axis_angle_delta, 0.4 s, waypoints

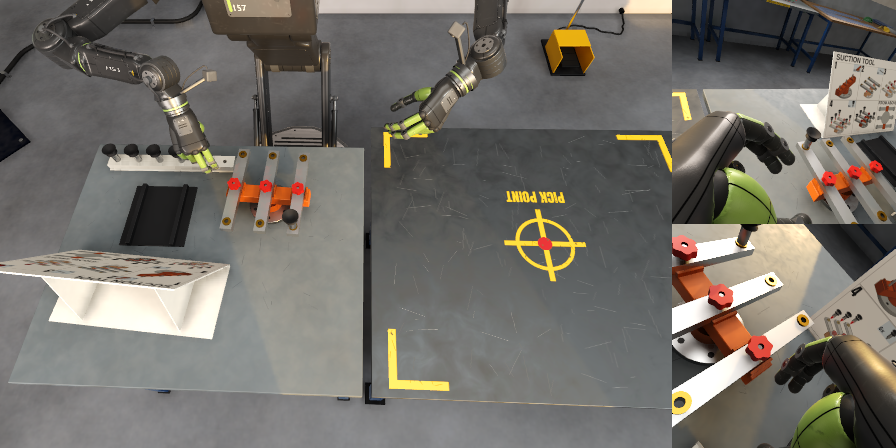R 410 -126 148, -12 4 -99, 93 35 -10, 55, tips 15 12 124, 24 81 125, 6 82 125, -10 41 66, -21 39 59. L 406 336 293, -13 -81 -57, -99 16 0, 44, tips 15 -17 124, 24 -76 125, 7 -76 125, -10 -40 66, -21 -39 60. Base. Camera 1013 252 965, -45 -4 -89, -4 100 -3

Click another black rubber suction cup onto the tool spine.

right position: -7.0 -7.2 -4.0; rotation: -0.12 -0.49 0.86 15.3; gripper: 5.5; thumb: 0.0 0.0 0.0; index: 0.0 0.0 0.0; middle: 0.0 0.1 0.0; ring: 0.0 0.0 0.0; little: 0.1 0.0 0.0
left position: 0.0 0.0 0.0; gripper: 4.4; thumb: 0.0 -0.1 0.0; index: 0.0 0.0 0.0; middle: 0.0 0.0 0.0; ring: 0.0 0.0 0.0; little: 0.0 0.0 0.0
base: 0.0 0.0 0.0
